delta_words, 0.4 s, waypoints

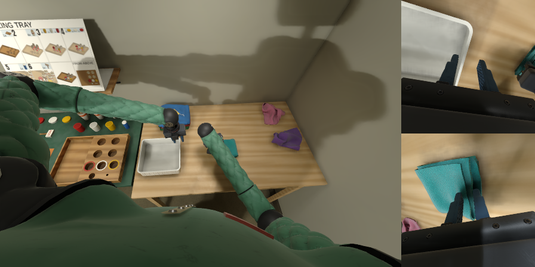R 113 859 461, 41 91 3, -91 41 -8, 20. L -126 767 457, 9 100 1, 99 -9 12, 36. Base. Camera 1678, 0 84 55, 100 0 0

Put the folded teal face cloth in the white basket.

R left 1 up 41 tipaway 1 ccw 1 tipleft 8 open 7 L right 0 B500500500
